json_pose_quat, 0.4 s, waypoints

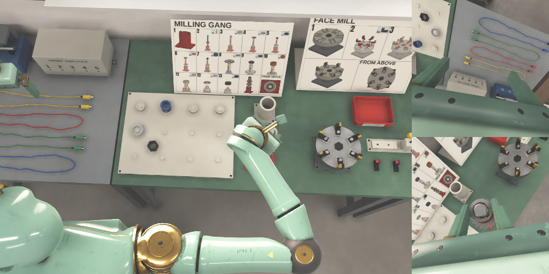R 387 -550 274, 40 -48 -78, -77 -64 -1, 40. L 481 156 415, 0 0 -100, 0 100 0, 110. Base. Camera 11 -350 1301, 34 0 -94, -5 -100 -1
{"right": {"position": [0.387, -0.550, 0.274], "rotation": [0.137, 0.853, -0.404, 0.300], "gripper": 0.040}, "left": {"position": [0.481, 0.156, 0.415], "rotation": [0.001, 0.001, -1.000, 0.000], "gripper": 0.110}, "base": [0.000, 0.000, 0.000]}

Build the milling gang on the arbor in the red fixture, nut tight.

{"right": {"position": [0.387, -0.550, 0.257], "rotation": [0.137, 0.853, -0.403, 0.301], "gripper": 0.030}, "left": {"position": [0.481, 0.156, 0.416], "rotation": [0.000, 0.000, -1.000, 0.000]}, "base": [0.000, 0.001, 0.000]}
